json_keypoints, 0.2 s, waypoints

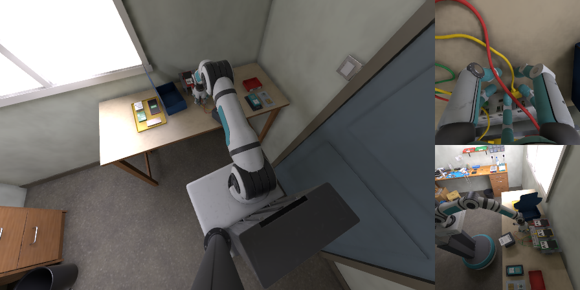R 790 -95 876, 27 -8 -96, 95 16 26, 46, tips 0 -30 146, 29 -9 146, 18 25 146, -18 25 146, -29 -10 146. Base. Camera 1 158 1696, 41 -21 -89, -44 -90 0
{"arm": {"points": [757.4, -85.5, 991.6, 758.6, -100.3, 868.1, 821.1, -89.7, 884.9], "thumb": [0.0, -30.5, 146.2], "index": [29.4, -9.1, 146.3], "middle": [17.9, 25.2, 146.4], "ring": [-18.2, 25.0, 146.5], "little": [-29.0, -9.7, 146.2]}, "base": [0.0, 0.0, 0.000]}

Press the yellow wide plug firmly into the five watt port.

{"arm": {"points": [760.2, -84.6, 987.1, 761.1, -99.5, 863.6, 823.7, -90.0, 880.3], "index": [29.2, -9.2, 146.3], "middle": [17.9, 25.4, 146.4], "ring": [-17.6, 24.7, 146.5], "little": [-29.1, -9.6, 146.1]}, "base": [0.8, 0.1, 0.000]}
